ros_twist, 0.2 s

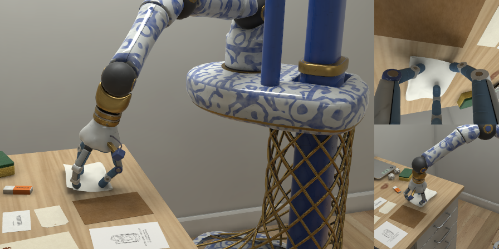R 202 641 785, 30 8 -95, 82 48 30, 57, tips 0 -35 146, 33 19 147, -32 19 147. Camera -562 1726 1362, 41 -86 -32, -90 -44 2

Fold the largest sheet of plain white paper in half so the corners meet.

twist: {linear: {x: 0.007, y: -0.001, z: -0.011}, angular: {x: 0.29, y: 0.43, z: 0.11}}
gripper: {position: 0.060}
thumb: {thumb_x: 0.000, thumb_y: -0.005, thumb_z: 0.000}
index: {index_x: 0.000, index_y: 0.000, index_z: 0.000}
middle: {middle_x: 0.000, middle_y: 0.000, middle_z: 0.000}
